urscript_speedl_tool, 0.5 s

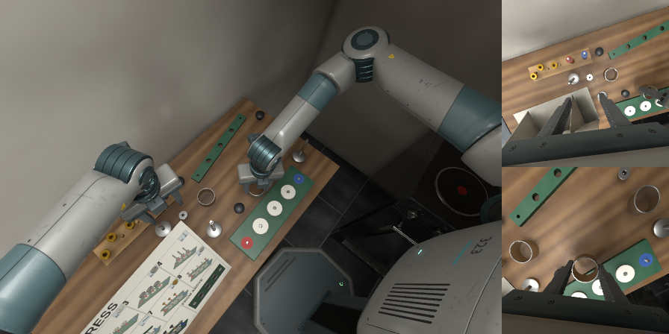R 67 810 290, -1 100 0, 99 1 16, 59. L -180 646 168, 0 100 0, 76 -1 65, 68. Base. Camera 876, 5 91 41, 100 -6 0

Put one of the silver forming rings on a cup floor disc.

speedl(in_tool([-0.092, 0.077, 0.014, 0.00, 0.00, 0.00]), a=5) # right
rq_move(156) # right
speedl(in_tool([0.000, 0.000, 0.000, 0.00, 0.00, 0.00]), a=5) # left
rq_move(120) # left
set_base([0.000, 0.000, 0.000])
